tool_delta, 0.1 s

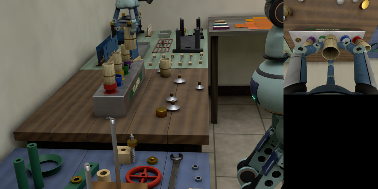R -66 275 1452, 0 100 -1, -63 0 -78, 41, tips 0 -29 146, 25 14 146, -24 14 146. Base. Camera 1352, -2 35 94, 100 6 0

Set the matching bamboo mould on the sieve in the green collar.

R455488501500500500485t500512496i484491493m514490494 B500500500
